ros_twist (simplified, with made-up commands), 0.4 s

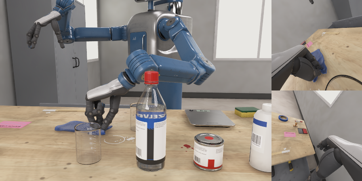R 777 -63 1225, 0 0 -100, 100 0 0, 136, tips 21 -15 175, 30 148 177, 6 149 178, -18 150 173, -40 147 146. L 797 529 926, 9 -13 -99, -54 83 -16, 0, tips 18 -54 177, 30 -72 179, 7 -73 178, -14 -58 83, -30 -58 75. Camera 1197 1218 1199, -62 -76 -18, -77 63 0

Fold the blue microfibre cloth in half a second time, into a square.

right_twist: {linear: {x: 0.000, y: 0.001, z: 0.000}, angular: {x: 0.00, y: 0.00, z: 0.00}}
right_gripper: {position: 0.136}
right_thumb: {thumb_x: 0.000, thumb_y: 0.000, thumb_z: 0.000}
right_index: {index_x: 0.000, index_y: 0.000, index_z: 0.000}
right_middle: {middle_x: 0.000, middle_y: 0.000, middle_z: 0.000}
right_ring: {ring_x: 0.000, ring_y: 0.000, ring_z: 0.000}
right_little: {little_x: 0.000, little_y: 0.000, little_z: 0.000}
left_twist: {linear: {x: 0.013, y: -0.019, z: 0.077}, angular: {x: 0.54, y: 0.34, z: 0.00}}
left_gripper: {position: 0.000}
left_thumb: {thumb_x: 0.000, thumb_y: 0.000, thumb_z: 0.000}
left_index: {index_x: 0.000, index_y: 0.000, index_z: 0.000}
left_middle: {middle_x: 0.000, middle_y: 0.000, middle_z: 0.000}
left_ring: {ring_x: 0.001, ring_y: -0.005, ring_z: -0.006}
left_little: {little_x: -0.002, little_y: -0.003, little_z: -0.005}
